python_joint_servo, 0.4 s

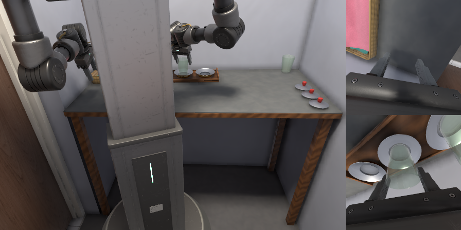R joints 8 25 -35 95 19 -80 59, 489 -329 91, 35 -32 -88, 66 75 0, 66. L joints -10 1 -17 115 6 -86 80, 397 149 132, 32 -13 -94, -88 34 -34, 61. Torso joints 946. Base. Camera -698 55 511, 83 -21 -52, -28 -96 -5
right.servo_j([0.134, 0.429, -0.608, 1.659, 0.334, -1.400, 1.025])
right.gripper.move(0.066)
left.servo_j([-0.167, 0.015, -0.302, 2.013, 0.101, -1.501, 1.391])
left.gripper.move(0.061)
torso.move(0.946)
base.move(0.000, 0.000, 0.000)

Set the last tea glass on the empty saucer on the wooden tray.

right.servo_j([0.133, 0.429, -0.607, 1.661, 0.334, -1.402, 1.025])
right.gripper.move(0.085)
